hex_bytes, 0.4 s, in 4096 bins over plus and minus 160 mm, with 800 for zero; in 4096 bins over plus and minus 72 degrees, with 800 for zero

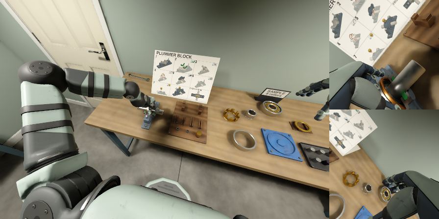R 441 254 220, 0 100 0, 25 0 97, 81, tips 13 -10 103, 18 89 104, 3 90 105, -11 90 102. L -77 527 422, 0 100 0, -26 0 -97, 54, tips 13 6 105, 13 -84 105, 5 -36 62, -8 -34 55. Base. Head 14 52. Camera 597, 0 79 62, 100 0 0

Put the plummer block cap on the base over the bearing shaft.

8047FF7FE8008008000008008008008008008008008008008008008007EA8325EC82281C7503F37FF8397F37FE7BC7F0800800800800800800800800800800800
